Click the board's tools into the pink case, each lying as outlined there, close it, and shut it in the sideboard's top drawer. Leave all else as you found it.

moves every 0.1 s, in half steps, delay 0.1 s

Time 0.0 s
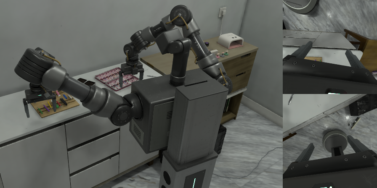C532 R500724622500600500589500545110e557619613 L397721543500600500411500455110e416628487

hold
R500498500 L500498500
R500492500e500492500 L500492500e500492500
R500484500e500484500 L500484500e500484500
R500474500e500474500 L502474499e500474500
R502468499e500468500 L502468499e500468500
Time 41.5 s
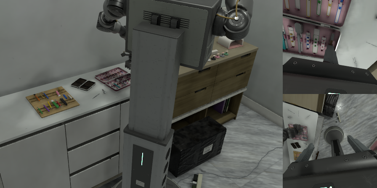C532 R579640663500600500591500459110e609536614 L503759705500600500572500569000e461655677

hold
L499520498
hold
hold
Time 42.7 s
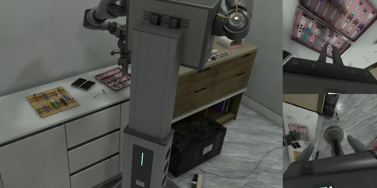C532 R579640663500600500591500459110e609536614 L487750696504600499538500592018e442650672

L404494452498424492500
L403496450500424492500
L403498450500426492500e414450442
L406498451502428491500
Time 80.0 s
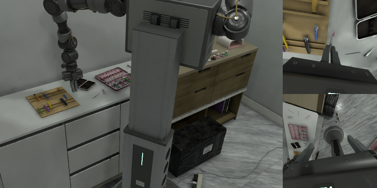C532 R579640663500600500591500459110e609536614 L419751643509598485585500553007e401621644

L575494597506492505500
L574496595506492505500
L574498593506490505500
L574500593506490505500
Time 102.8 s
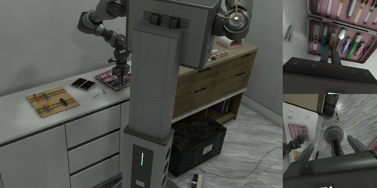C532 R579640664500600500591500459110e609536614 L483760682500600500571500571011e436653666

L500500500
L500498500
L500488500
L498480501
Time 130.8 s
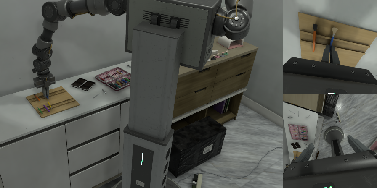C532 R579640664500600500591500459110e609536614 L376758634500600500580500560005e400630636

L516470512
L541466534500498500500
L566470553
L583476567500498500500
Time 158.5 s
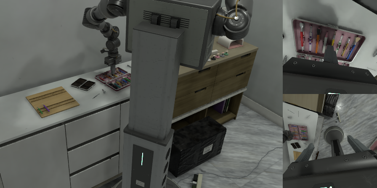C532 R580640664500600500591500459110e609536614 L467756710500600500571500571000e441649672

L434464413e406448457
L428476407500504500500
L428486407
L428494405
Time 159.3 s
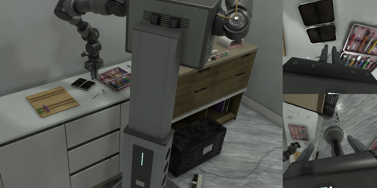C532 R579640664500600500591500459110e609536614 L440749674500600500573500568014e410631653

L425500403
L428500407500502500500
L428500405500504500500
L427500403
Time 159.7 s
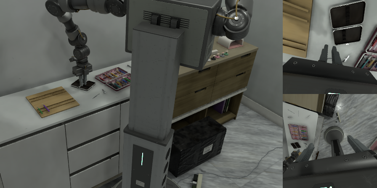C532 R579640664500600500591500459110e609536614 L425749655500600500575500567014e402623645

L428498405499502498500
L426498405500502500500
L426500407500504500500
L428500407
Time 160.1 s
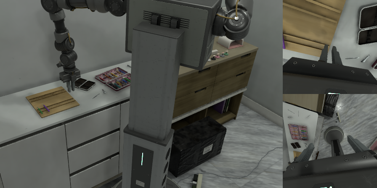C532 R579640663500600500591500459110e609536614 L411749636500600500576500565014e399618641

L428500405500504500500
L427504403
L428506405500502500500
L434512411500502500500
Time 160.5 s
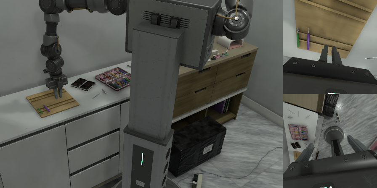C532 R579640664500600500591500459110e609536614 L396750616500600500577500563014e397619637

L442514424500504500500e500548471
L459520446e504546478
L479520471
L493514490
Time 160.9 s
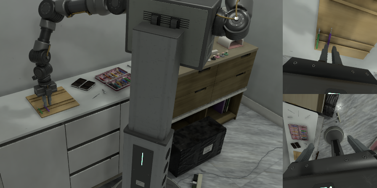C532 R579640663500600500591500459110e609536614 L386753603501600500579500562014e397628631

hold
L500500500
hold
hold
L499508498
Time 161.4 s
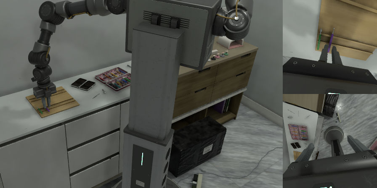C532 R580640664500600500591500459110e609536614 L385754602500600500579500562014e398630630

L499516498
L501520498
L499516498
L499510498
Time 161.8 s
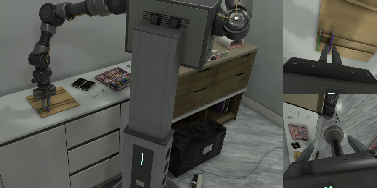C532 R579640664500600500591500459110e609536614 L385757602500600500579500562014e398632629

L500504500
hold
L502500499500500500486
L500500500
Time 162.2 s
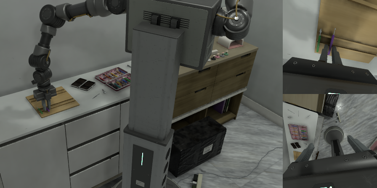C532 R579640664500600500591500459110e609536614 L385758602500600500579500562014e399634629

hold
hold
L500498500
L500488500
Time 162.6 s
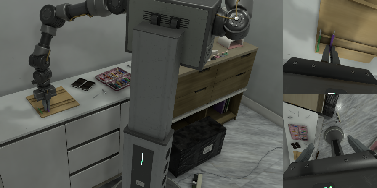C532 R579640664500600500591500459110e609536614 L385758602500600500579500562006e399634629

L504476505
L520468523500498500500
L540468549
L557474571500498500500
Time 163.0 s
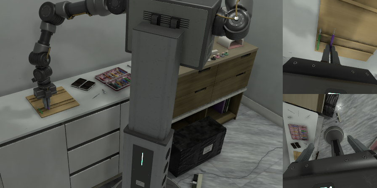C532 R579640663500600500591500459110e609536614 L386755603500600500578500562006e398630631

L565480583500498500500
L570488588500496500500
L571492591
L571496589500496500500
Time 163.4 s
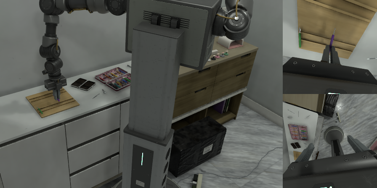C532 R580640664500600500591500459110e609536614 L398750619500600500577500564006e398620637

L569498590
L571500589500496500500
L571500589
L571500589499496498500
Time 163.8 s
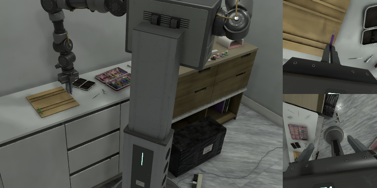C532 R579640663500600500591500459110e609536614 L412750637500600500576500565006e399618641

L571500589
L571500589500496500500
L571500589
L571500591500496500500
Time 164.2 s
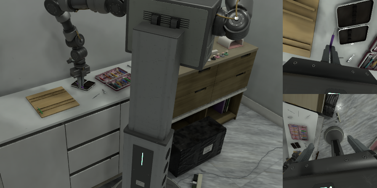C532 R579640664500600500591500459110e609536614 L426750655500600500574500567006e402623645

L571500591e537538541
L571500589500496500500e546538549
L571502591e550542548
L570508588501496502500
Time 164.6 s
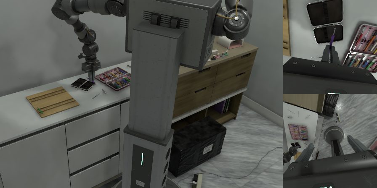C532 R579640664500600500591500459110e609536614 L440750673501600500573499569006e409630653

L570512586
L563518579
L554524569500498500500
L537526547
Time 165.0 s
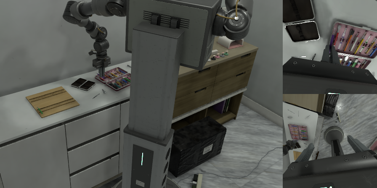C532 R579640664500600500591500459110e609536614 L454752691500600500571500570006e420639661

L520522523
L504514507
L501506502
hold
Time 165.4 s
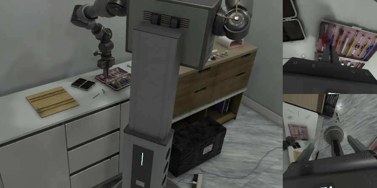C532 R580640664500600500591500459110e609536614 L459757697500600500571500571006e428644665

hold
hold
L500506500
L502512499
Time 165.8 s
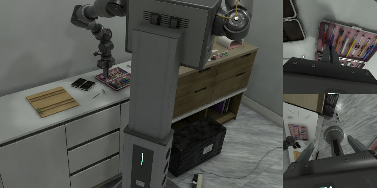C532 R579640664500600500591500459110e609536614 L459757697500600500571500571006e428645665

L501516498
L500514500
hold
L500504500500500500510
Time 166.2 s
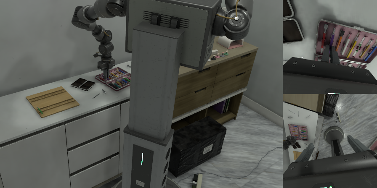C532 R579640664500600500591500459110e609536614 L459760697500600500571500571006e429646665

L501502498500500500506
hold
hold
L500498500
